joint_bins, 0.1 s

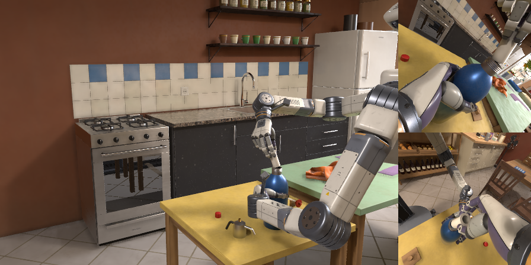R joints 74 15 -73 72 110 -84 -40, 495 40 294, -33 -7 -94, -20 98 0, 20, tips 16 28 124, 24 62 125, 6 64 125, -10 43 56, -22 42 51. L joints 13 31 -37 87 121 -38 -12, 477 34 140, -26 -94 -21, -96 27 0, 86, tips 15 2 124, 21 -99 125, 4 -98 125, -13 -97 122, -28 -94 107. Torso joints 762. Base. Camera -151 1212 641, 64 -74 -20, -76 -65 -1

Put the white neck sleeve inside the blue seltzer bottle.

129 133 124 136 128 136 127 13 128 128 128 128 128 128 128 128 128 128 128 128 128 128 128 128 128 128 128 128 128 128 187 128 128 128 128 128 128 128 128 128 128 128 128 128 128 128 128 128 128 128
